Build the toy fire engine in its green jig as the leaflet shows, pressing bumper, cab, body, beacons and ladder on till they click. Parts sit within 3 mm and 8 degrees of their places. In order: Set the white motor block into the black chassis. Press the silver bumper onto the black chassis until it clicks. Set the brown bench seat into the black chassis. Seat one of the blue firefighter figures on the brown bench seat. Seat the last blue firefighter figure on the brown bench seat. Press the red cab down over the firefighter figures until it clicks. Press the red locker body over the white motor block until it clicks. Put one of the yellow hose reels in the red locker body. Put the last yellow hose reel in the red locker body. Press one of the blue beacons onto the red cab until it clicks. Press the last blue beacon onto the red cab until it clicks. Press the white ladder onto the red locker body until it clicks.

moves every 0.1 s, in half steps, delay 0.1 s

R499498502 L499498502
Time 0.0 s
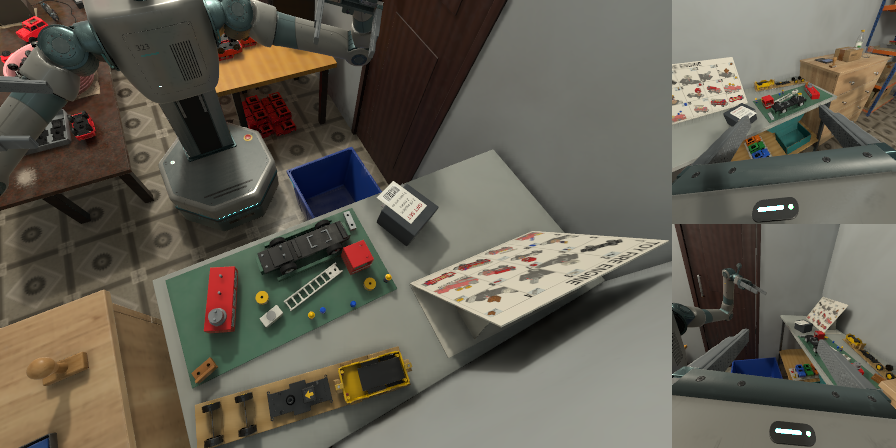C564 R366618362597513519518503402128e270686364 L511619430490532406401488506128e531676521

B503500500
B513500500
B525500500
B537500499
B546500499
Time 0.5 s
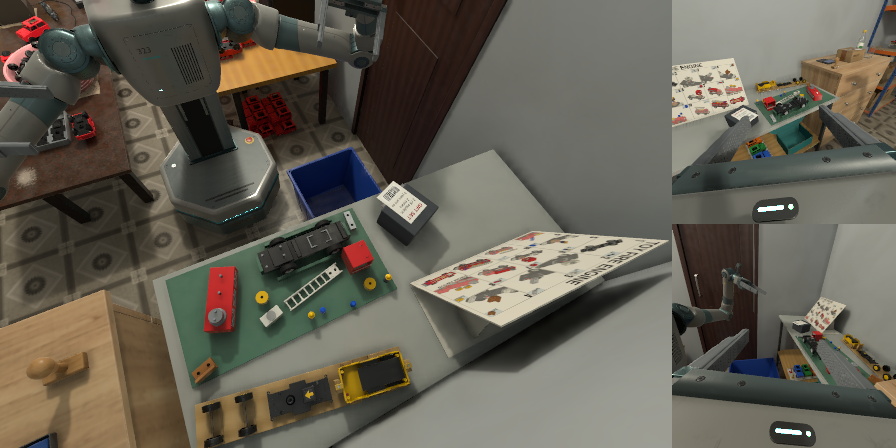C564 R369618355597513518518503402128e272686360 L515619424490532406401488506128e533676516

B553500499
B557499500
B559499500
B558500499
B554500499
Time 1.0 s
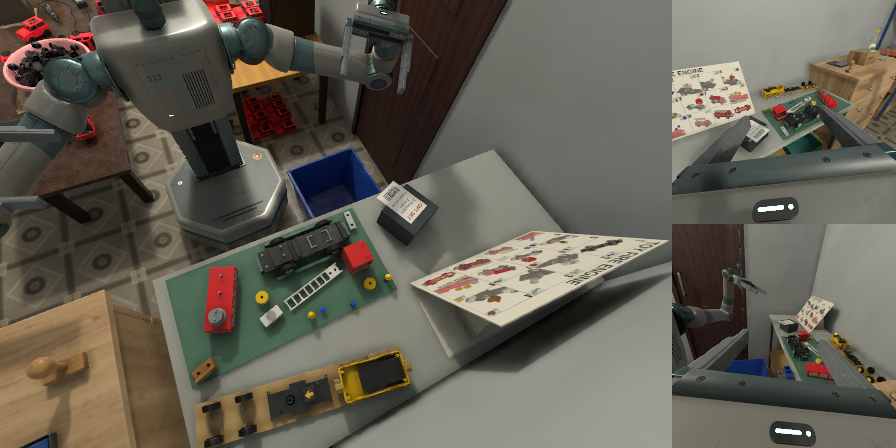C564 R384618325597513518518503402128e288686328 L530619393490532406401487507128e550676484

B548500499
B539500500
B528500500
B516500500
hold
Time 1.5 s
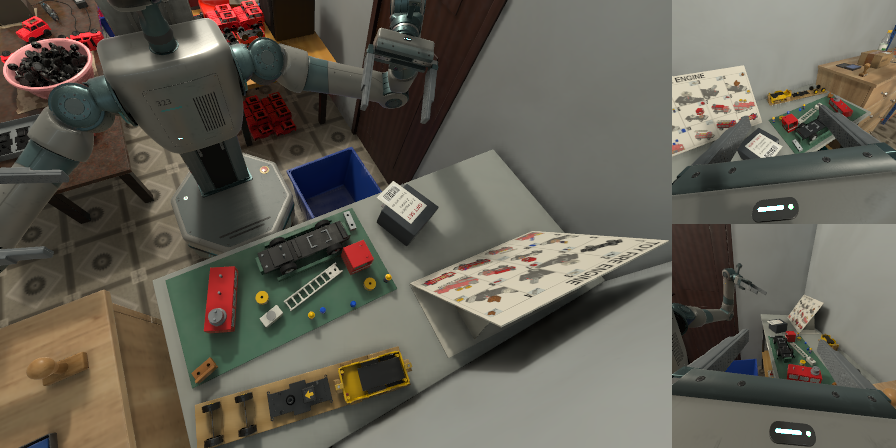C564 R393618308597514518518503402128e297686312 L539619376489532406401487507128e559676467

hold
hold
hold
hold
hold
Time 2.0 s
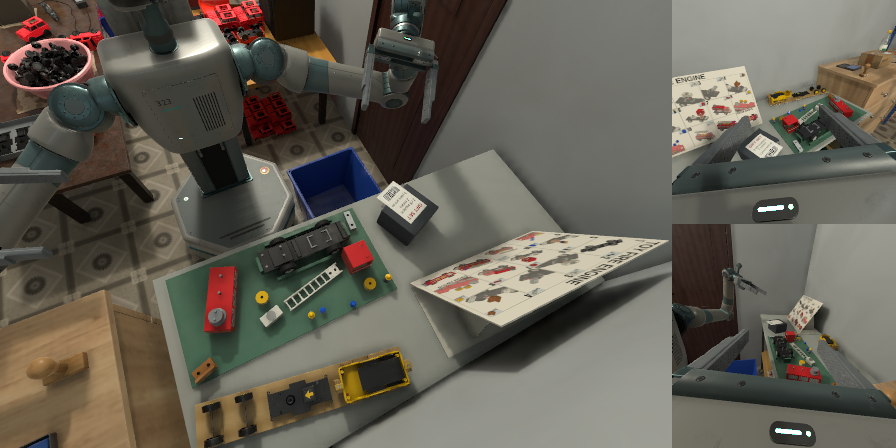C564 R393618309597513518518503402128e297686312 L539619376490532406401488507128e559676467

hold
hold
Le499498513
Le498486538
Le496476561
Le494470576
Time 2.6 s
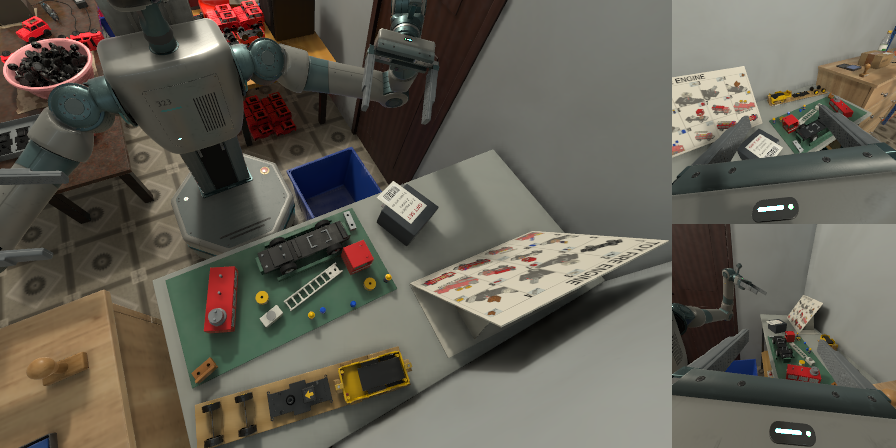C564 R393618309597513518518503402128e297686312 L539619376490532406401488507128e559674472

Le492464577
Le489462575
Le488460570
Le488462561
Le488466555
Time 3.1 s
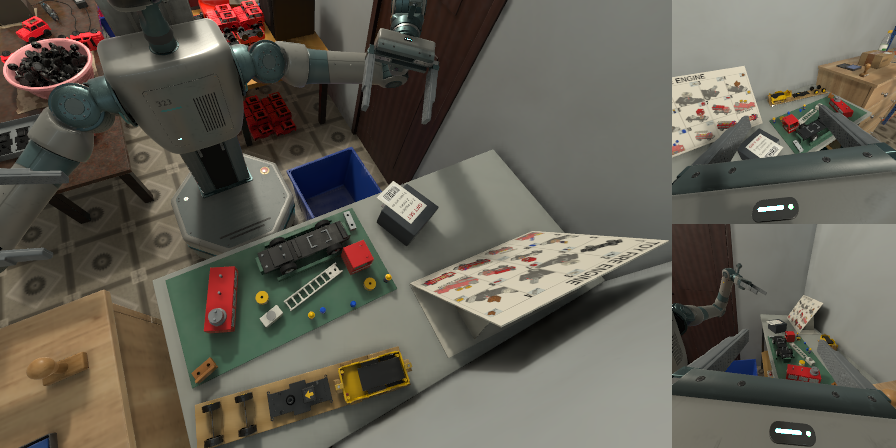C564 R393618309597513518518503402128e297686312 L539619376490532406401488507128e557668484

Le488468549
Le489468542
Le489468536
Le490472532
Le491476527
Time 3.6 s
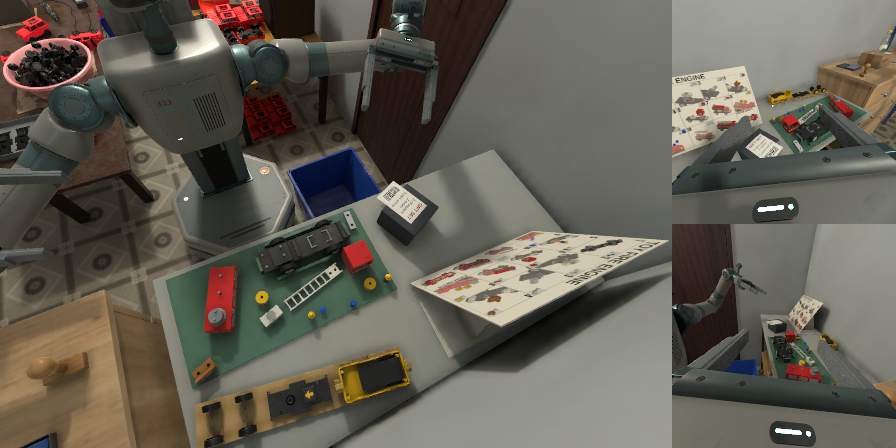C564 R393618309597513518518503402128e297686312 L539619376490532406401487507128e554660496

Le492478523
hold
Le494484516
Le493482519
hold
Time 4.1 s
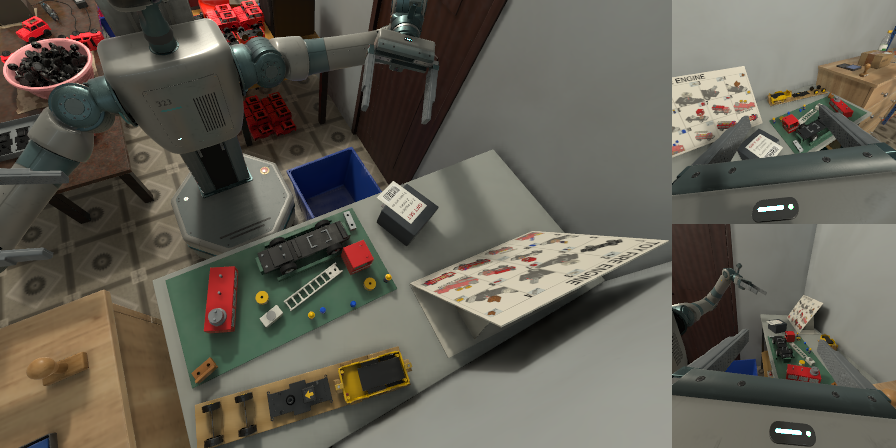C564 R393618309597513518518503402128e297686312 L539619376490532406401488507128e553657500

Le494486516
hold
hold
Le496486509
hold
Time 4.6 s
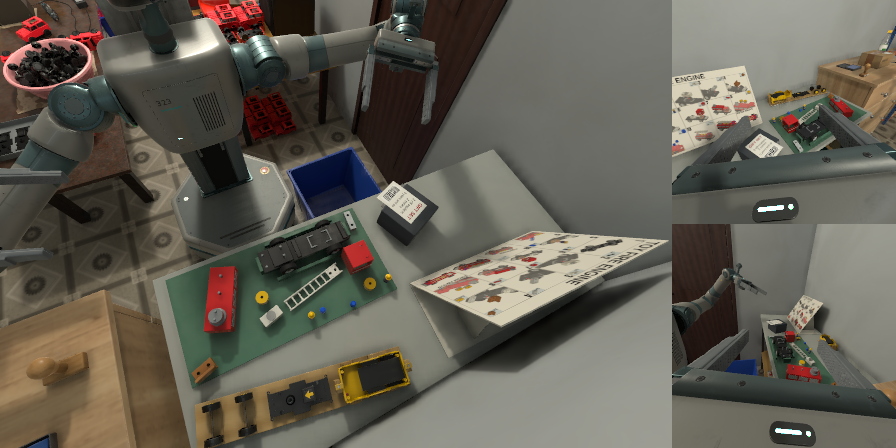C564 R393618309597513518518503402128e297686312 L539619376490532406401488507128e552655502

hold
Le498490509
hold
hold
Re502502499 Le496488507
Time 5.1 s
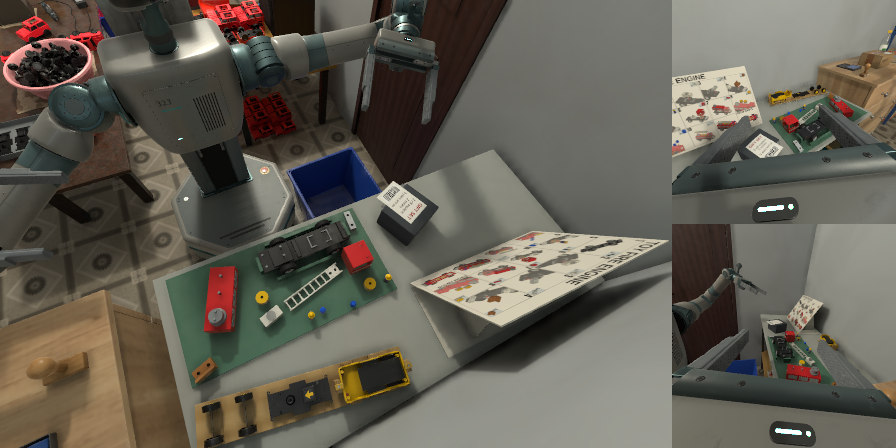C564 R393618309597513518518503402128e297686312 L539619376490532406401488507128e551653503

L498498501
hold
Re502502499 Le496490507
hold
hold
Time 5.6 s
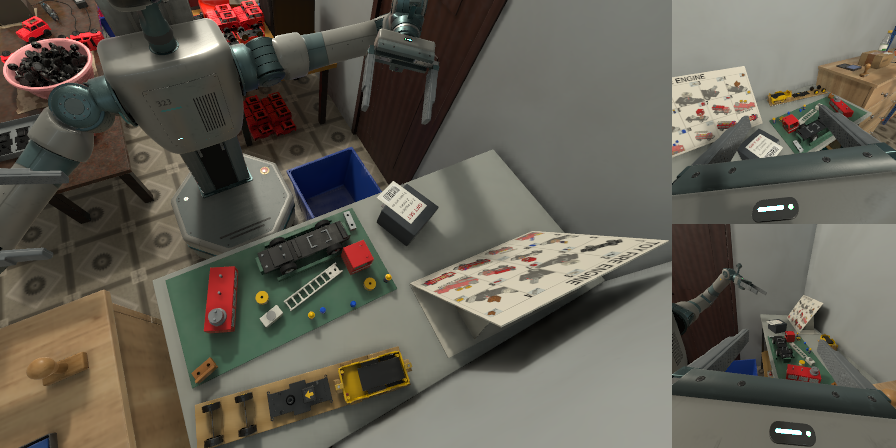C564 R393618309597513518518503402128e297686312 L539619376490532406401487507128e551652505

Re500500500 Le497490505
hold
hold
hold
hold
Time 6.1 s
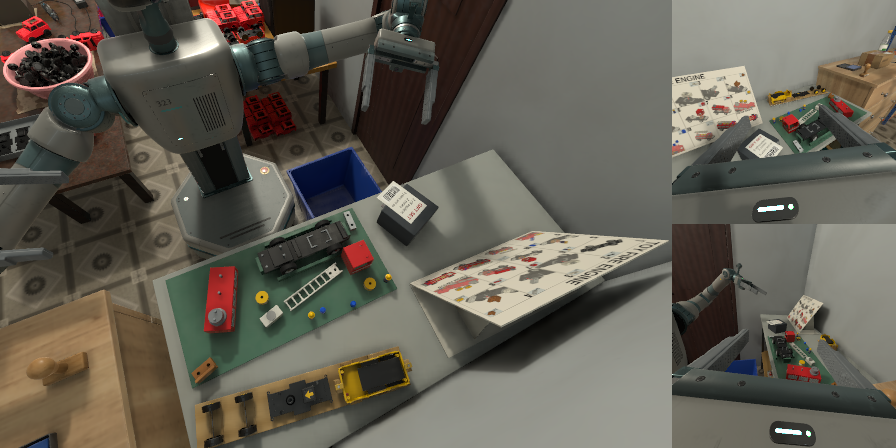C564 R393618309597513518518503402128e297686312 L539619376490532406401487507128e550650506

hold
hold
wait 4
Re500500500 Le504506493
hold
hold
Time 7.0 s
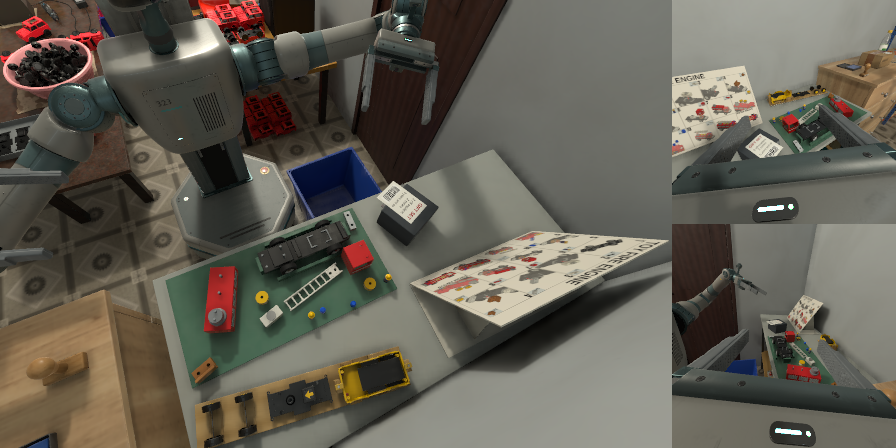C564 R393618309597513518518503402128e297686312 L539619376490532406401487507128e550651505

Re500500500 Le504508491
hold
hold
Re500500500 Le504506493
hold
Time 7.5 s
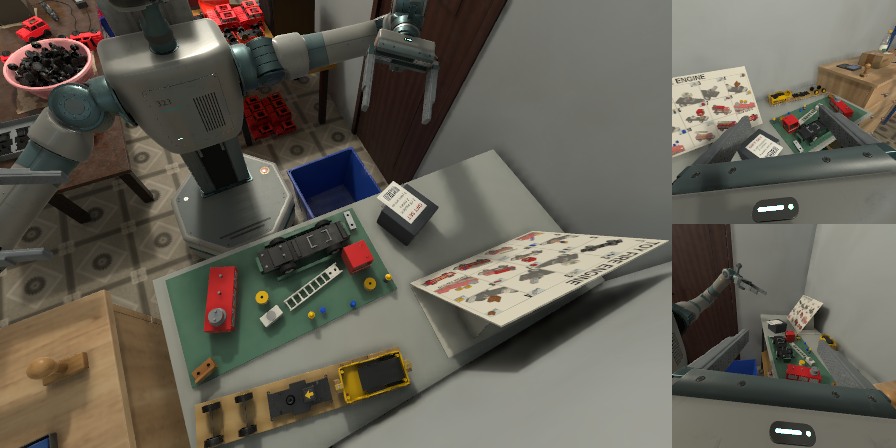C564 R393618309597513518518503402128e297686312 L539619376490532406401488507128e551652504

hold
Re500500500 Le504508491
hold
hold
Re500500500 Le505510488
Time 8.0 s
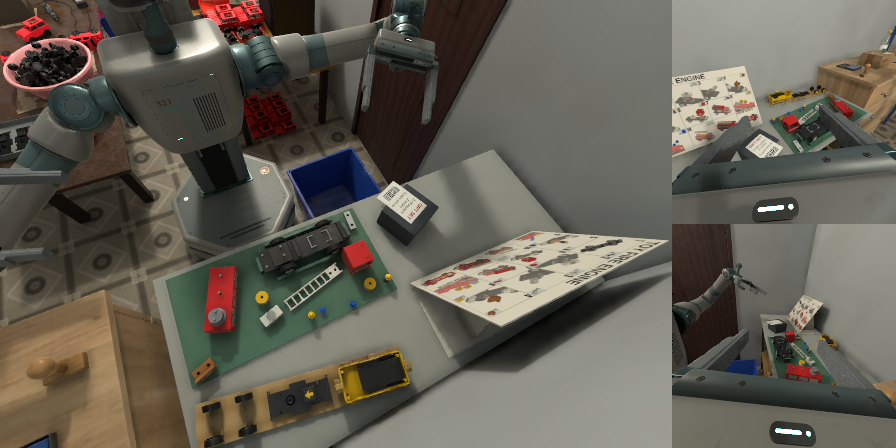C564 R393618309597513518518503402128e297686312 L539619376490532406401488507128e552654503

hold
Le507514486
hold
Le505510488
hold
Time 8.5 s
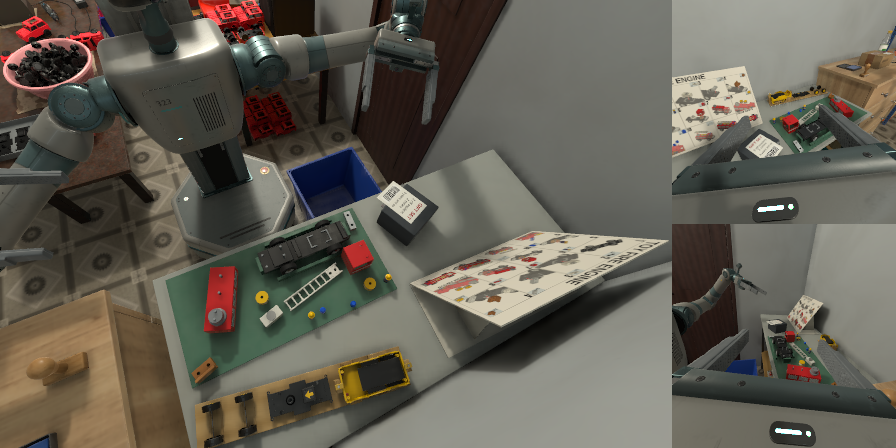C564 R393618309597513518518503402128e297686312 L539619376490532406401488507128e553656501

Le507514486
hold
Le507516481
Le507518481
Le509520473
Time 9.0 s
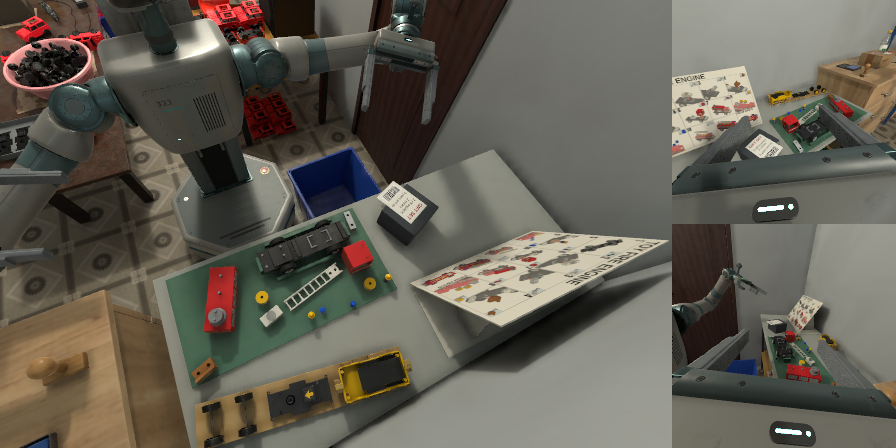C564 R393618309597513518518503402128e297686312 L539619376490532406401487507128e554659497

L499498502e509522473
Le510524468
Le511528464
Le511528458
Le512530451
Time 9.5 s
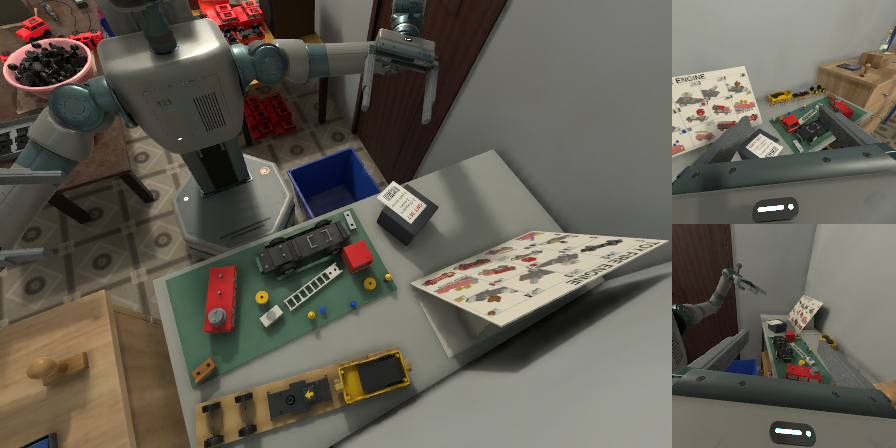C564 R393618309597513518518503402128e297686312 L539619376490532406401488507128e556663492

L495500497500500500460e510526454
L484510478502502499460e510512466
L469522454502504499460e509498464
L451534426504508499460e513490457
L437544405505512497469e518494429
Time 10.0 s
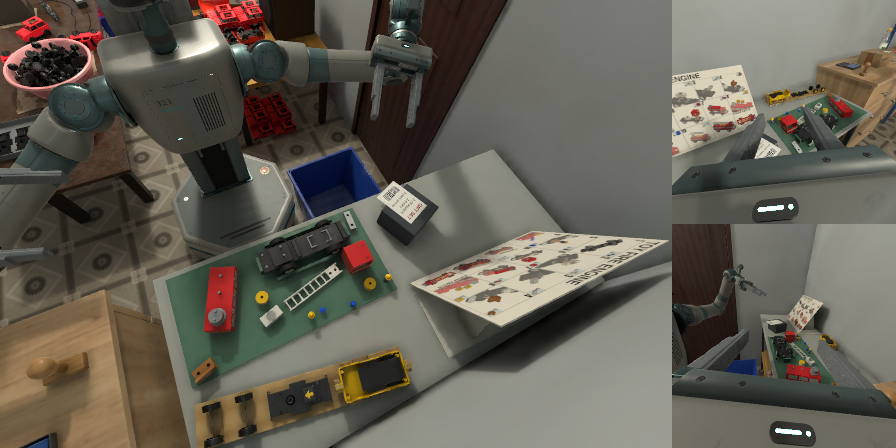C564 R393618309597514518518503402128e297686312 L537621372489533406401488508057e558667484

L430550393507514496500e520504397
L424552388509516495500e517516365
L424552386511520495500
L422552387511522495500
L422554388512524492500
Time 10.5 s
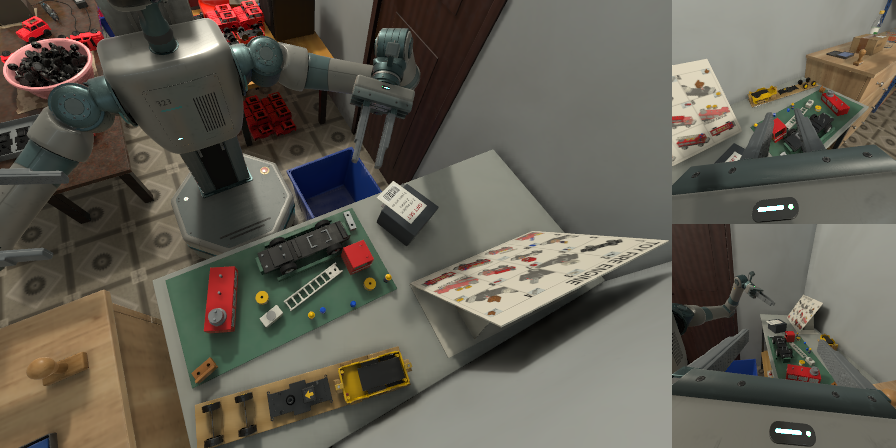C564 R393618309597514518518503402128e297686312 L521633347478541411403489520040e561669456

L423554390512524492500
L423554390514526490500
L423556390514526490500
L423558392514528490500
L426560394515528488500
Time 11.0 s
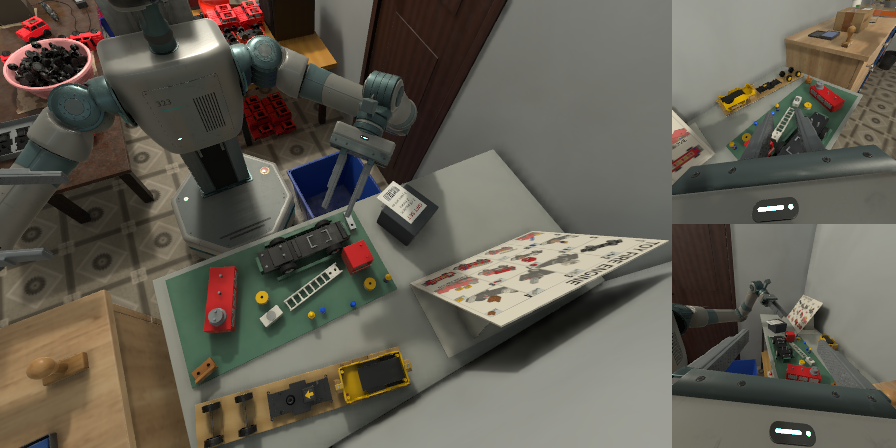C564 R393618309597514518518503402128e296686312 L505645323465551422407492537040e557673427

L426562396515530488500
L426562396515530486500
L427564398513530486500
L429568399512532484500
L430572401512532484500
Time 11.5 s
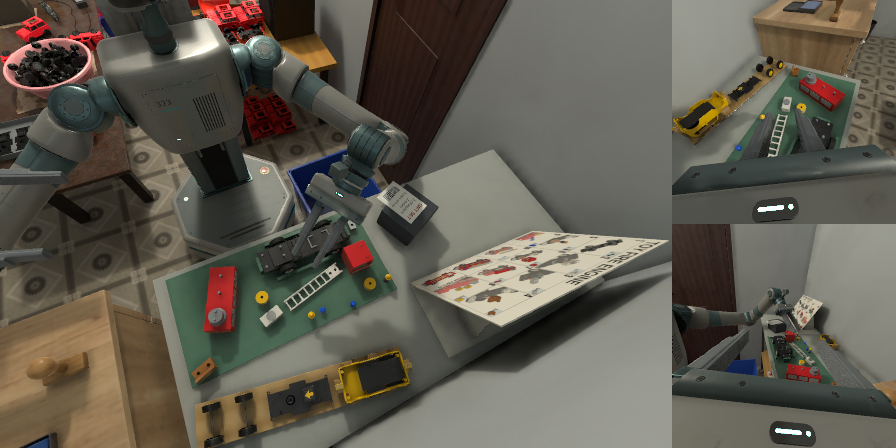C564 R393618309597513518518503402128e296686312 L492658303455562435416495554040e549673406

L431576405512530482500
L436580416512528482500
L443578428508524485500
L457570447505520488500
L472556464504514493500
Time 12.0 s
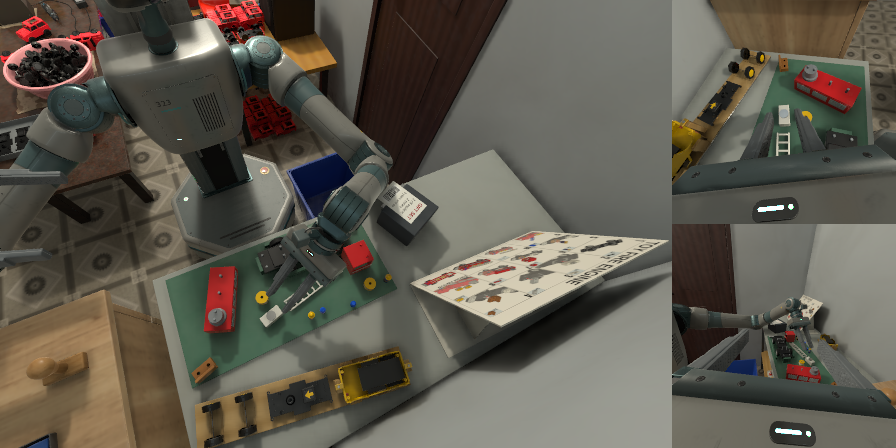C564 R393618308597513518518503402128e296686312 L477675283450573452430499571040e533672384

L485534481
hold
hold
L501500502
hold
hold
